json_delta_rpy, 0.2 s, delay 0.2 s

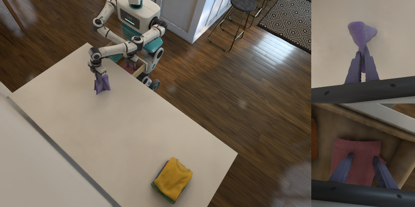R 272 113 711, 0 0 -100, -18 98 0, 53. L 660 154 957, 10 0 -99, 1 100 0, 9. Base. Camera 1099 901 2128, -42 -23 -88, -62 78 9

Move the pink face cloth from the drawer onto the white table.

{"right": {"position": {"x": -0.1, "y": 0.5, "z": -1.3}}, "left": {"grip": 0.04}}
